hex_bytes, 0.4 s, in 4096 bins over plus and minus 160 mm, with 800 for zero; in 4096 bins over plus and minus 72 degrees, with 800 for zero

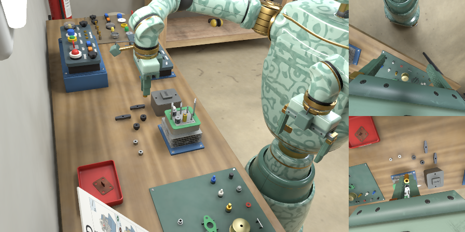R -53 540 754, -1 100 1, -34 -1 94, 13. L 359 542 554, 0 100 1, 60 1 -80, 110. Base. Camera 740, 4 65 76, 100 -6 0

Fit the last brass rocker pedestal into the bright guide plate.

3D675B7D8800800800FFF800800800800800800000800800800
